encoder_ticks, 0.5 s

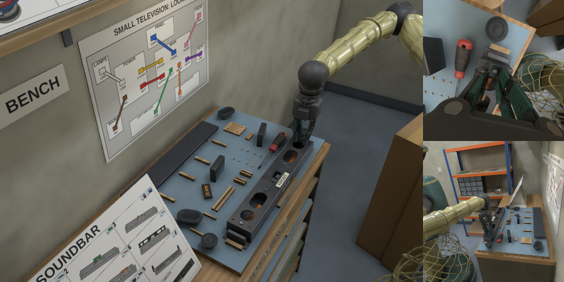R joints 125 74 56 132 96 84 164, 524 -342 96, 0 0 -100, -95 32 0, 21. Torso joints 570. Base. Camera 631 727 897, 15 -77 -62, -98 -18 -1
3466,2891,2682,3555,3145,2998,3913,21,570,0,0,2048

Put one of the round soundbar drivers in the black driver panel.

3492,2978,2674,3533,3130,3049,3599,69,570,0,0,2048
